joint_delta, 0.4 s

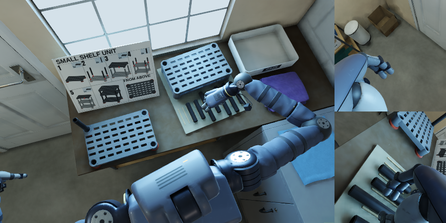R joints 37 82 -47 117 113 -64 -73, 385 -294 959, 10 1 -99, -7 100 1, 26, tips 15 26 124, 24 67 125, 6 68 125, -10 40 66, -21 39 59. L joints 91 111 -67 122 78 -102 85, 311 539 1136, 7 -24 -97, -25 -95 21, 73, tips 15 -3 124, 24 -90 126, 6 -91 125, -10 -40 67, -21 -39 59. Torso joints 728. Base. Camera 86 25 1976, 32 -11 -94, -32 -95 0

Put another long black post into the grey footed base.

R492497494499489509497500t500500500m501500500r500500500l500500500 L500500500500500500500499t500500500i500500500m500500500r500500500l500500500 B500500500
